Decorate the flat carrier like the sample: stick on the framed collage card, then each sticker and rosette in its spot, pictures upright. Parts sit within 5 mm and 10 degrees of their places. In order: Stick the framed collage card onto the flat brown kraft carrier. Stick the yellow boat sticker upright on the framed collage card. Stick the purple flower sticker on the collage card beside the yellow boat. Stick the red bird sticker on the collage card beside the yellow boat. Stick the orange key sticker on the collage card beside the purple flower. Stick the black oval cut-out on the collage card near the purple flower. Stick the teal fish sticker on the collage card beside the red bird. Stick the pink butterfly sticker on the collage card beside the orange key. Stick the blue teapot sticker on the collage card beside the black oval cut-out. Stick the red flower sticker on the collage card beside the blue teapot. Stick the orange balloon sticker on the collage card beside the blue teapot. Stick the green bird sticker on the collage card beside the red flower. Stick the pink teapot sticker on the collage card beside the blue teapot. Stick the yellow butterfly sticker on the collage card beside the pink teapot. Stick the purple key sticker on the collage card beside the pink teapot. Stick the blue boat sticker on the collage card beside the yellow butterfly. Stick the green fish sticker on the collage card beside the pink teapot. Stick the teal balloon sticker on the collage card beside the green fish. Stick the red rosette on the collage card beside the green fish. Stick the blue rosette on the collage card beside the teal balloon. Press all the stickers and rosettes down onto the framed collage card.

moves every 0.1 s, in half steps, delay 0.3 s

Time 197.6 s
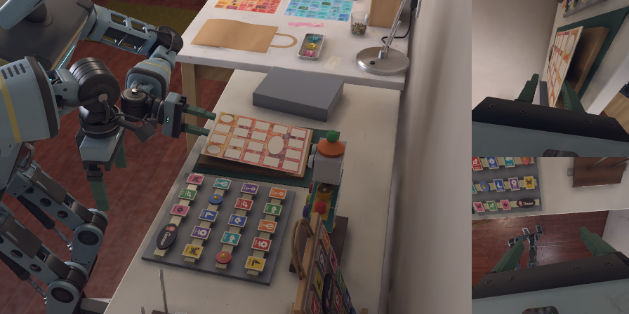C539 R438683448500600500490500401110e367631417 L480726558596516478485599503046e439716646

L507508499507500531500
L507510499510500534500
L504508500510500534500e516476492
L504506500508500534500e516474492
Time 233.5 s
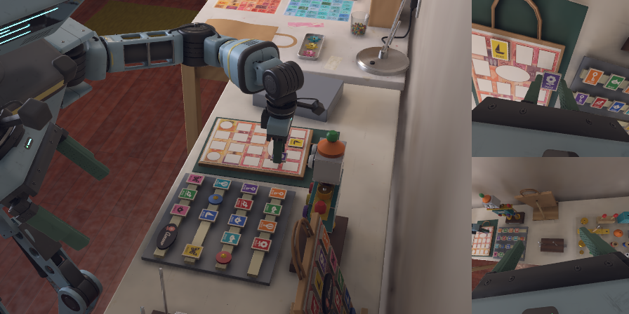C539 R451631379565576502497505400110e345624376 L522728528500600500477500403033e469682584

L515512517
L505506504501500498500
hold
L500500500
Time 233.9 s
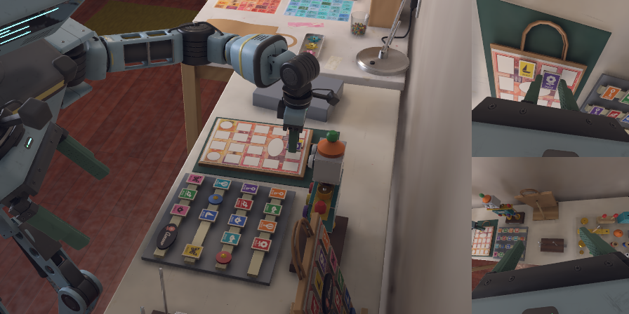C539 R451631379565576502497505400110e345624376 L531730539499600500477500403033e469682585

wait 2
L500512500
L497524501
L497530501
L499526502
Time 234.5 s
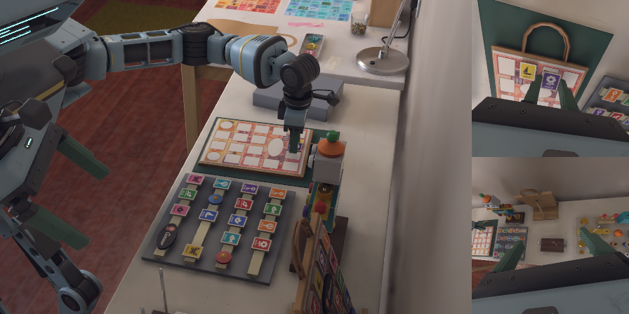C539 R451631379565576502497505400110e346624376 L531730539500600500478500403033e469682585

L500518500
L500512500
hold
L500504500
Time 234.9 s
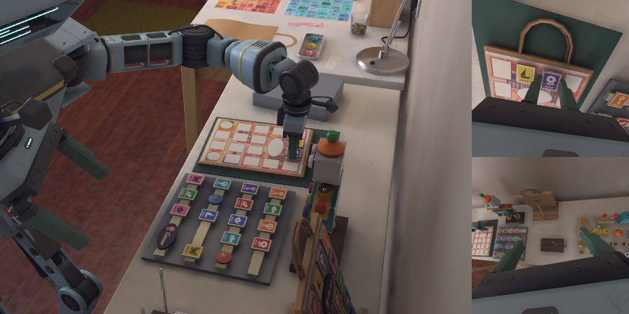C539 R451631379565576502497505400110e346624376 L531736539500600500478500403033e469684585

hold
L500502500500500500510
L500502500500500500504
hold
